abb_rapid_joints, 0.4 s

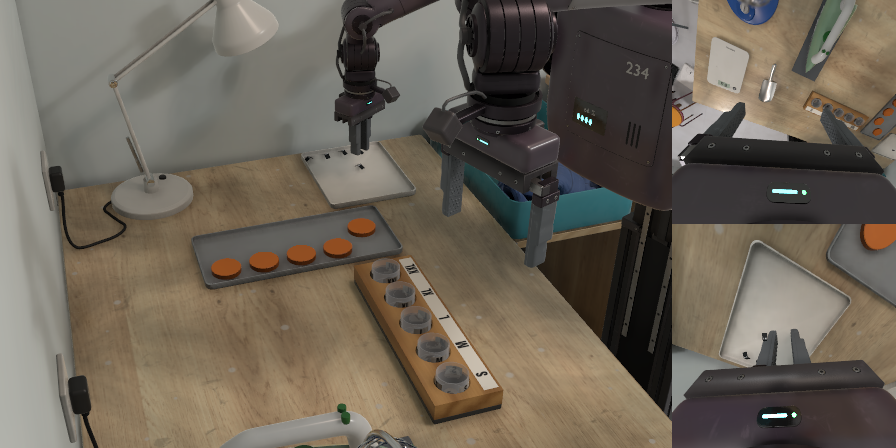R joints 82 130 -107 98 -66 3 -45, 106 -630 887, 0 1 -100, 97 23 1, 19. L joints 144 6 -146 63 -85 67 122, 557 179 1269, 0 0 -100, 0 -100 0, 110. Torso joints 765. Base. Camera 1148 722 1774, -49 -68 -53, -81 59 -1
T_ROB_R: MoveAbsJ [81.8,129.6,-106.7,98.0,-66.3,2.5,-45.1], vmax, fine, tool0;
T_ROB_R: g_MoveTo 19.0;
T_ROB_L: MoveAbsJ [144.2,5.7,-146.2,63.3,-84.8,66.7,121.5], vmax, fine, tool0;
T_ROB_L: g_MoveTo 110.0;
Set_torso [764.5];
Set_base [0.0,0.0,0.0];

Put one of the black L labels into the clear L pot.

T_ROB_R: MoveAbsJ [82.6,125.2,-114.8,84.2,-59.7,7.2,-52.2], vmax, fine, tool0;
T_ROB_L: MoveAbsJ [144.1,5.9,-146.1,63.3,-84.7,66.5,121.6], vmax, fine, tool0;
Set_torso [765.4];
